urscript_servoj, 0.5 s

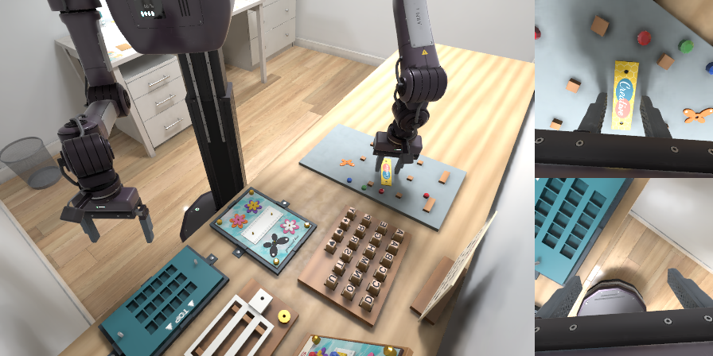R joints 13 -1 -16 95 -19 -99 35, 519 -104 110, 17 -6 -98, -1 -100 6, 110. L joints 69 90 -109 89 -57 -1 -104, 267 559 37, -13 3 -99, -23 -97 1, 42. Torso joints 839. Base. Camera 876 243 646, -69 -4 -72, 0 100 -5
servoj([0.2218, -0.0119, -0.2788, 1.6562, -0.3356, -1.7276, 0.6095]) # right
rq_move(0) # right
servoj([1.1981, 1.5672, -1.9105, 1.5474, -0.9881, -0.0156, -1.8215]) # left
rq_move(158) # left
set_torso([0.839])
set_base([0.000, 0.000, 0.0000])

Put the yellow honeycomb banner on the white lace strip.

servoj([0.2224, -0.0120, -0.2786, 1.6550, -0.3356, -1.7272, 0.6092]) # right
servoj([1.1805, 1.5500, -1.9210, 1.5287, -0.9616, -0.0081, -1.8205]) # left
rq_move(200) # left
set_base([0.000, 0.000, -0.0001])
